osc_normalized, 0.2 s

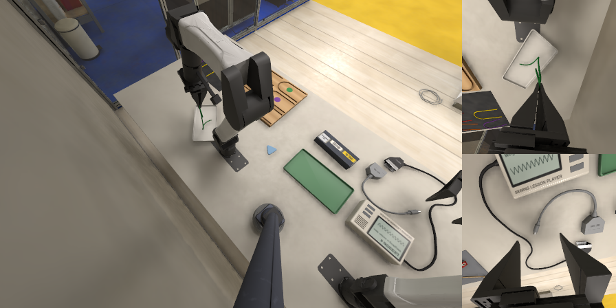R 401 -292 119, 0 3 -100, 2 100 3, 75. L 43 443 162, -10 12 -99, -98 18 12, 3. Camera -122 48 623, 26 34 -90, 79 -62 0

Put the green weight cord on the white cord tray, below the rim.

[0.000, 0.000, 0.000, 0.000, 0.000, 0.000, -1.00, -0.001, -0.100, -0.124, -0.166, 0.007, 0.026, 0.95]
